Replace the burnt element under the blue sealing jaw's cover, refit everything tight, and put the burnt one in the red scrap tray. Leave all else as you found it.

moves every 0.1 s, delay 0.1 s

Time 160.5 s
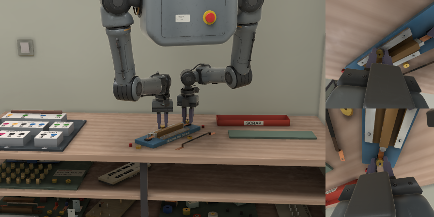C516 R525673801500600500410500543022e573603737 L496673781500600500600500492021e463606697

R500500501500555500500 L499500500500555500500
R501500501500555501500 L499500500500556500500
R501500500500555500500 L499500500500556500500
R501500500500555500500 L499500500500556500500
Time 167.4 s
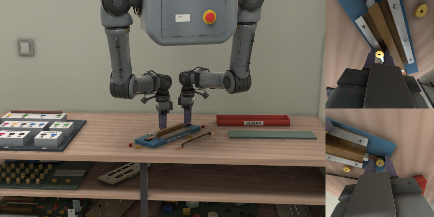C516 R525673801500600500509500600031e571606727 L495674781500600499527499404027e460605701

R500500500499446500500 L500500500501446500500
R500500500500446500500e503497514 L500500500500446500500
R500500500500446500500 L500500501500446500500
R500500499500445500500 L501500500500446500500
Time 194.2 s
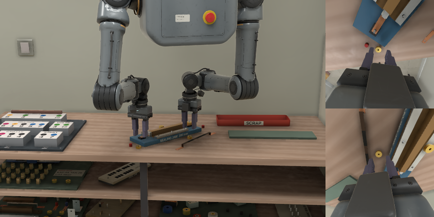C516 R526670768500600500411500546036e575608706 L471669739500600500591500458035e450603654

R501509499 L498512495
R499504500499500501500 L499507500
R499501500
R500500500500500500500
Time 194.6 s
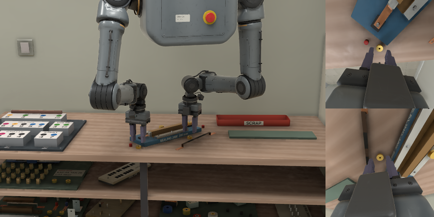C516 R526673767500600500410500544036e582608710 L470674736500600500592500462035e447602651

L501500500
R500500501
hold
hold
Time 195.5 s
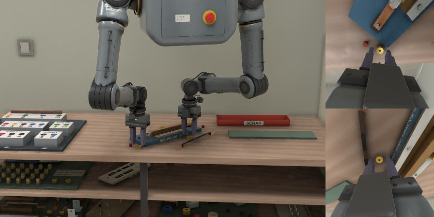C516 R526679768500600500410500544036e588607717 L470679737500600500592500462035e446602653

R500507499 L500506499
hold
hold
R500500500500500500464 L500500500500500500464
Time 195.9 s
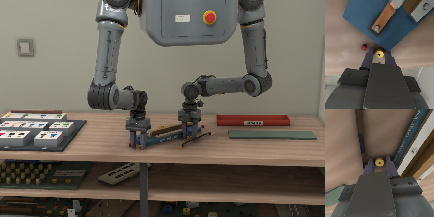C516 R526681768500600500410500544036e590606719 L470681737500600500592500461035e445602653

hold
hold
hold
hold
hold
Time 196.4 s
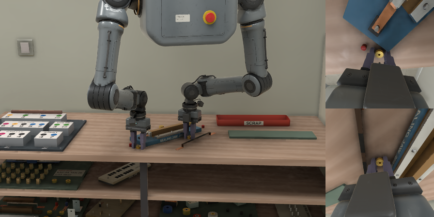C516 R526681768500600500410500544021e590606719 L470681737500600500592500462024e445602653

hold
hold
R500489500 L500488500
R498476500 L500476501
R492468500500499500500e459505465 L501466505
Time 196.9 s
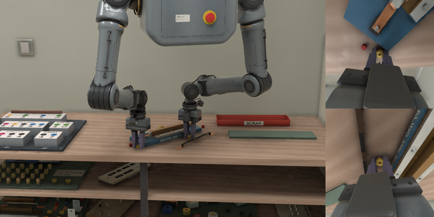C516 R526679768500600500410500544021e589607717 L470679737500600500592500461021e446602653

R486466500500498500500e450502463 L502461511
R475470500500496499500e454499480 L503463522
R465478502500494499500 L505470532
R462489504500493500500 L505483536
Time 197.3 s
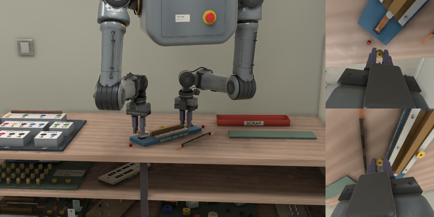C516 R520666767500600500409500541021e570607705 L471664742500600500592500461021e452603654

R465498502500494500500 L505495533
R479505500 L503503520
R491507500500499500500 L501507508
R498506499
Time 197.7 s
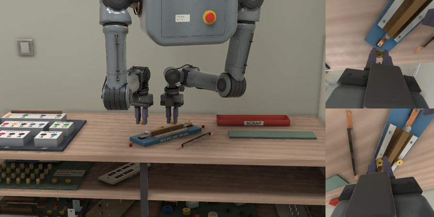C516 R506664769501600500406501533021e564607712 L473660755500600500592500461021e456607666

hold
R500500500 L500500500
hold
hold
hold
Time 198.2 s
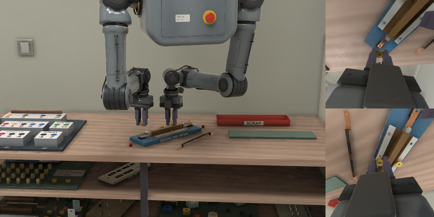C516 R505666768500600500406500533021e565607713 L473661755500600500592500462021e456607667

hold
R501508501 L500508498
R501515502 L499515496
R502514502 L500515497
R500510501500500501500 L500510500
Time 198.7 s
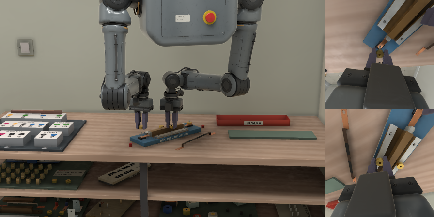C516 R506670769501600500406501533021e568607717 L473666754500600500592500462021e455606666

R500508500 L500508500
R500507500 L500507500
hold
hold
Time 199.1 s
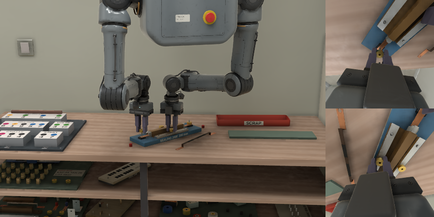C516 R506673769500600500406500533021e572607721 L473669754500600500592500461021e453606666

L500500500
hold
L500501500
L500505500
L500509500
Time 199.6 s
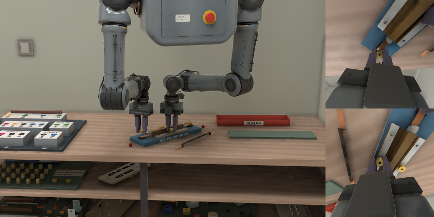C516 R506673769500600500406500533020e572607721 L473670754500600500592500461021e453607667

L500509499
L500508499
hold
hold
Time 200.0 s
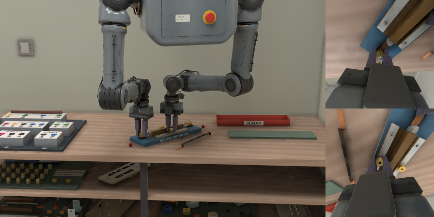C516 R506673769500600500406500533020e572607721 L473673754500600500592500462021e452607667

R500501500500521500500 L500502500500521500500
R500501500500543500500 L500502500500543500500
R500501500500551500500 L500502500500551500500
R500501500500551500500 L500502499500551500500
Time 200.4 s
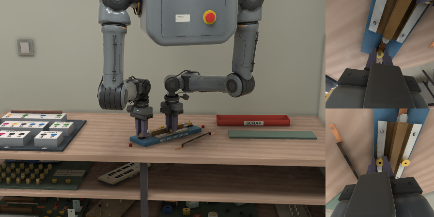C516 R506673769500600500426500568020e573607718 L473673754500600500570500428021e452607668

R500501500500551500500 L500502500500552500500
R500501500500552500500 L500502500500552500500
R500501500500552500500 L500502500500552500500
R500501500500552500500 L500502500500552500500
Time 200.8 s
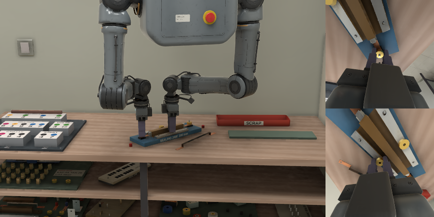C516 R506673769500600500494500600020e574608714 L473673754500600500500500400021e452607671

R500501500500552500500 L500502500500552500500
R500501500500552500500 L500502500500552500500
R500501501500551501500 L500502500500551500500e494500510
R500501501500551501500 L500502500500552500500e495500506
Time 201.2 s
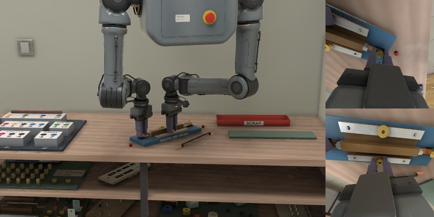C516 R506673769500600500566500575020e575608712 L473673754500600500430500429021e451608677

R500501501500552500500 L500502500500552500500e496500503
R500501501500552500510 L500502500500552500510e497500500
R500501501500552501506 L500502500500552500500e496500501
R500501501500544501500 L500502500500544500500e497500500
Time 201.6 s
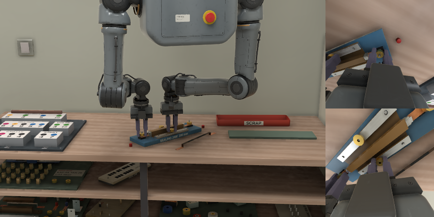C516 R506673769501600500600499508020e574608711 L473673754500600500400500498022e451608678

R500501501500508500500 L500501500500507500500
R500501500500468500500 L500499500500467500500
R500500500500449500500 L501499500500449500500
R500500499500445500500 L500499500500446501500
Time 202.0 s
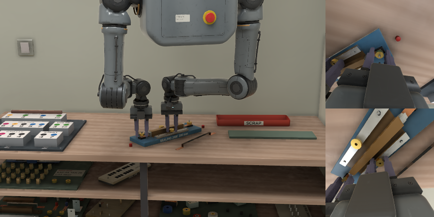C516 R506673769501600500599499515026e574608711 L473674754500600500400500490031e452608676

R500500500500445500500 L500500500500446501500
R500500500500446500500 L500500500501445500500
R500500500500446500500 L500500500501445500500
R500500500499445500500 L500500500500446500500
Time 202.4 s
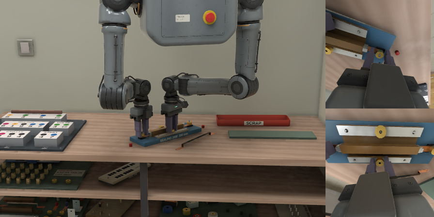C516 R506673769500600501555499583026e575608712 L473673754500600500440500420031e453607670

R500500500499446500500 L500500500500446500500
R499500500500446500500 L500499500500446500500
R500500500500446500500 L499500500500446500500
R500499501500446500500 L500500500500446500500
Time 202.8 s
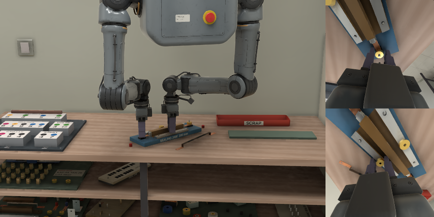C516 R506673769500600500475500597026e574608714 L473673754501600500519500402031e453607667

R500500500500446500500 L500500500500446501500
R500500500500446500500 L500500500500446501500
R500500500500446500500 L500500501500446500500
R500500500500445500500 L500500501500446500500
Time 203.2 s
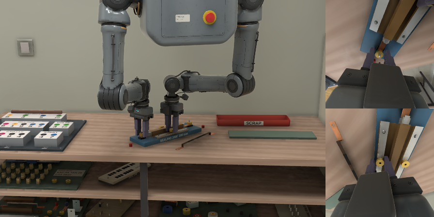C516 R506673769500600501412500548026e573607719 L473673754500600500585500447031e452606667

R501500499499445499500e495498514 L500500500500445500500
R500500500499446499500e496499505 L500500500500445500500
R499500499500447500500e498500500 L500500500500446500500
R500500499500446500500e500501499 L500500500500446500500
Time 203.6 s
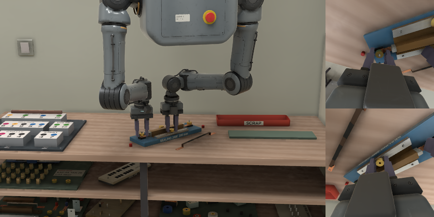C516 R506673769500600500406500467026e571606724 L473673754500600500596500528031e454607668

R500500500500445500500e499500499 L500499500500446500500e505502512
R500500500500449500474e499500499 L500499500500449500469
R500500501500467500500 L500500500500467500500
R500500500500485500500 L500501500500486500500
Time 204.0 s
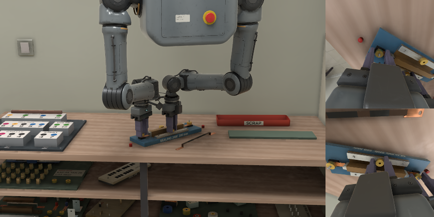C516 R506673769500600500454500411026e571607724 L473673754500600501550499587031e456607672

hold
L500500500
hold
L500500500500500500500
hold
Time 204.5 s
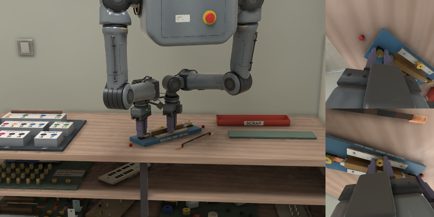C516 R506673769500600500461500408022e571607725 L473673754500600500544500590022e457608673

hold
R500500499500523500500 L500500500500523500500
R500500499500546500500 L500500500500547500500
R500500499499555501500 L500500500500555501500
R500500499500556501500 L500500500500555501500
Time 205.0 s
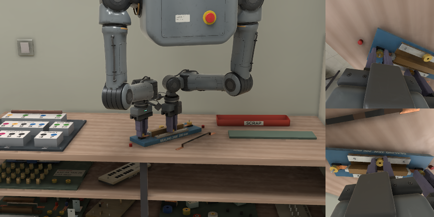C516 R506673769500600500433500426022e572607722 L473673754501600500572499569022e455607671

R500500499500556501500 L500500500500555500500
R500500500500555501500 L500500500500554500500
R500500500500555501500 L501500500500555500500
R500500500500556501500 L501500501500555500500
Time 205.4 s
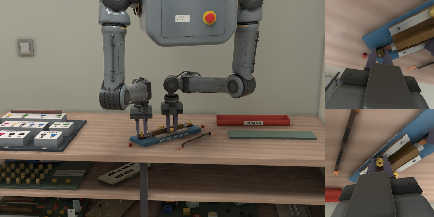C516 R506673769500600500400500500022e573608716 L473673754500600500600500493022e453607668

R500500500500556501500 L501500500500555500500
R500500500500556501500 L501500500501555500500
R500500500500556501500 L501500500500555500500
R500500500500556501500 L501500500500555500500
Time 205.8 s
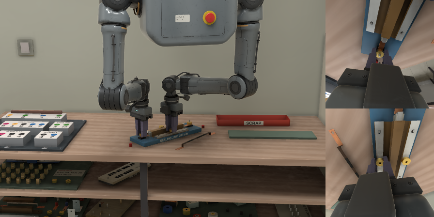C516 R506673769500600500433500574022e575608712 L473673754500600500561500421022e453607667

R500500500500555501500 L501500500500554500500
R500500500501555500500 L501500500500554500500
R500500500501555500500 L501500500500555500500
R500500500501555500500 L501500500500555500500
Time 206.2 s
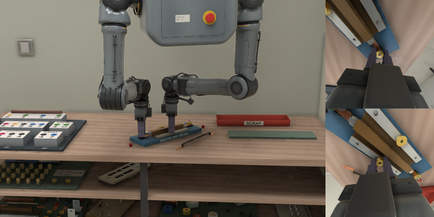C516 R506673769500600500511500599022e575608711 L473673754500600500483500401022e453607668

R500500500501555500500 L501500500500555500500
R500500500500555500500e491499501 L501500500500555500500
R500500500500555500500 L501500500500554500500
R500500500500555500510 L501500500500555500510
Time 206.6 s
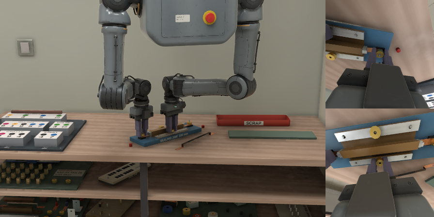C516 R506673769500600500581500558022e573608711 L473673754500600500415500447022e452607672

R500500500500555500505 L500500500500555500500e498501511
R499500500500547500500 L500500500500547500500
R499500500500508500500 L500500500500508500500
R499500501501467500500 L500500500500468500500
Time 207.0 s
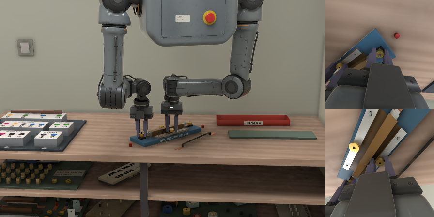C516 R506673768500600500599500483032e568608712 L473673754500600500403500523022e451608677

R501500500500448500500 L501500499500448499500
R501500499500445500500 L500500500500445500500
R500500500500445500500 L499500500500445500500
R500500501500446500500 L500500500500445500500
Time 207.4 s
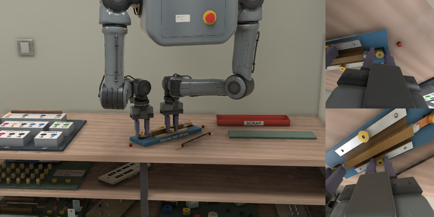C516 R506673768500600500589500545027e572608711 L473673754500600500408500460032e453607673

R499500500500446500500 L500500500500446500500
R500500500500445500500 L500500500500446501500
R500500500500445500500 L500500500500446501500
R500500500500446500500 L500500500500446500500
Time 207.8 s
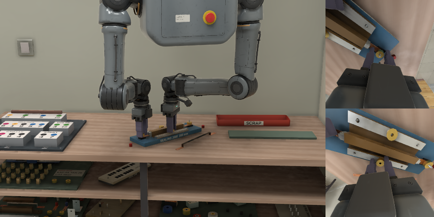C516 R506673769500600500527500596027e575608711 L473673754500600500468500405032e453607669

R500500500500446500500 L499500500500446500500
R500500500500446500500 L500500500500445500500
R500500500499446500500 L500500500500445501500
R500500499499445500500 L500500500500446501500
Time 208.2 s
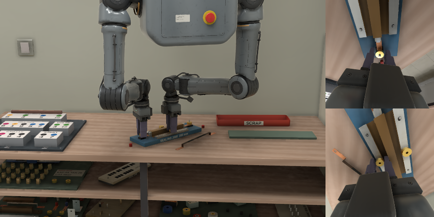C516 R506673769500600501447500585027e575608712 L473673754501600500548499412032e453607667

R499500500500446500500 L499500500500446500500
R500500501500446500500 L500500500500446500500
R501500500500445500500e497499505 L501500500500446500500
R500500499500446500500 L499500501500446501500
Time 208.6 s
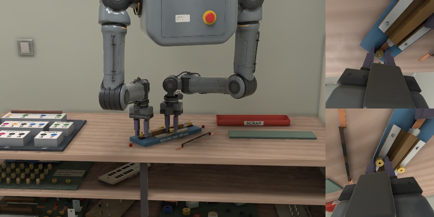C516 R506673769500600500402500518027e574608715 L473673754500600500597499476032e453607667

R500500499500446500500 L499500500500445500500
R500500501500446500500 L500500501500446500500
R500500501499446500500 L501500500500446500500e506501512
R500500500499449500473 L500500500500449500468
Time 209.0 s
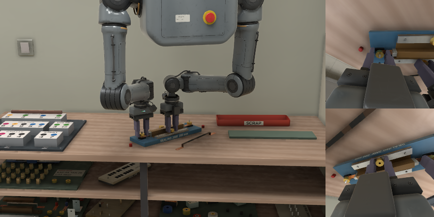C516 R506673769500600501427500432027e572607722 L473673754500600500577500564032e455607671

R500500500500467500500 L500499500500467500500
R500500499500486500500 L500500500500486501500
hold
L500500501500500500500
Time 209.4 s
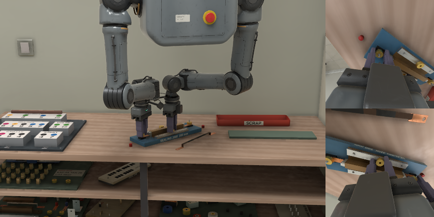C516 R506673769500600500460500408023e572606725 L473673754500600500545500589022e456607673

hold
hold
hold
hold
R499500500499523500500 L500500501500524500500
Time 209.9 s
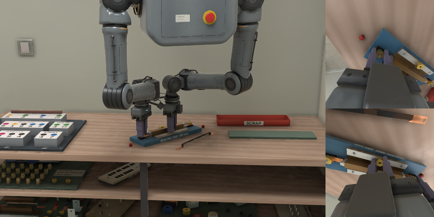C516 R506673769500600500461500408020e572606725 L473673754500600500544500590021e456607673

R499500500499547500500 L500500501500547500500
R499500500500555500500 L500500500500555500500
R499500500500556500500 L500500500500555500500
R499500500500557500500 L500500501500555500500
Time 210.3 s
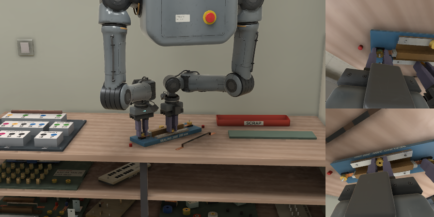C516 R506673769500600500414500450020e572607720 L473673754500600500590500544021e454607670

R499500500500556501500 L500500501500555500500
R499500500500556501500 L500500501500555500500
R499500500500556500500 L500500501500555500500
R499500500500556501500 L500500501500555500500
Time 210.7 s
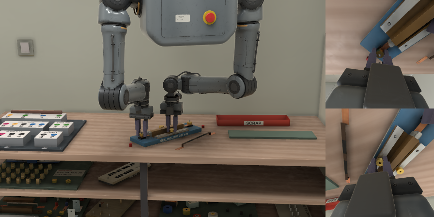C516 R506673769500600500405500531020e574608715 L473673754500600500593500463021e453607667

R499500500500556501500 L500500501500555500500
R499500500500556501500 L500500501500555500500
R499500500500556501500 L500500500500555500500
R499500500500556501500 L500500500500555500500
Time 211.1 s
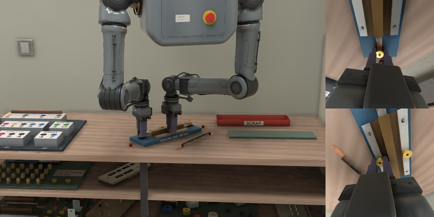C516 R506673769500600500459500591020e575608712 L473673754500600500534500406021e453607667

R499500500500556500500 L500500500500554500500
R499500500500556500500 L500500500500555500500
R499500500501556501500 L500500500500555500500
R500500500501556500500 L500500500500555500500
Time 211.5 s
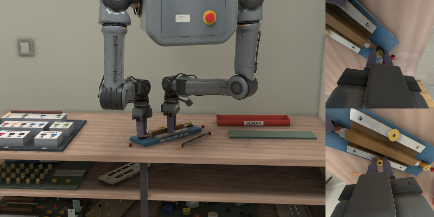C516 R506673769500600500540500592020e574608711 L473673754500600500453500412021e453607669

R499500500501556500500e491499501 L500500500500555500500
R499500500501556500500 L500500500500555500500
R499500500500556500510 L500500500500555500510e496501510
R499500500500556500506 L500500500500554500500
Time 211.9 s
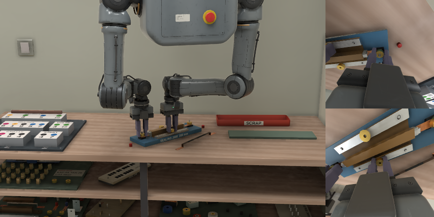C516 R506673769500600500595500531020e571607711 L473673754500600500403500476021e452607673

R499500500501548500500 L500500500500547500500
R499500500501510500500 L500500500500509500500
R500500499500468500500 L500500500500467500500
R500500499500449500500 L501501499500448500500
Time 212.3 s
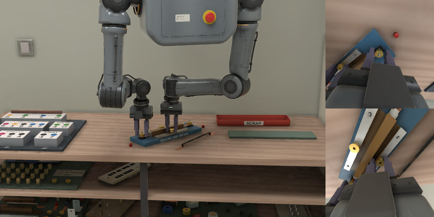C516 R506673769500600500600500495026e568607712 L473673754500600500401500511031e451607677

R501501500500445500500 L500500500500445500500
R500500501500445500500 L499500500501445500500
R500500500500446500500 L499500501501446501500
R500500499500446500500 L499500500500446501500
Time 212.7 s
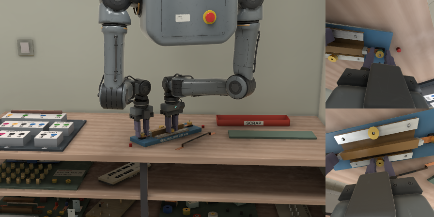C516 R506673769500600500571500570026e573608711 L473674754500600500425500434031e452607671

R500500500500446500500 L500500500500446500500
R500500500500446500500 L501500500500446500500
R500500500500445500500 L500500500500445500500
R500500500500445500500 L499500500500445500500
